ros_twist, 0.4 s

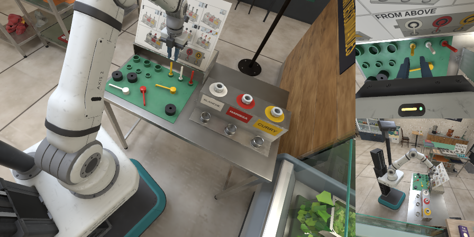R 615 216 138, 0 -1 -100, 33 -95 1, 24. Base. Camera 124 -259 687, 41 32 -85, 72 -69 9

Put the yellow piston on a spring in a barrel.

twist: {linear: {x: 0.000, y: 0.010, z: -0.016}, angular: {x: 0.00, y: 0.00, z: 0.00}}
gripper: {position: 0.024}
cmd_vel: {linear: {x: 0.000, y: 0.000}, angular: {z: 0.000}}
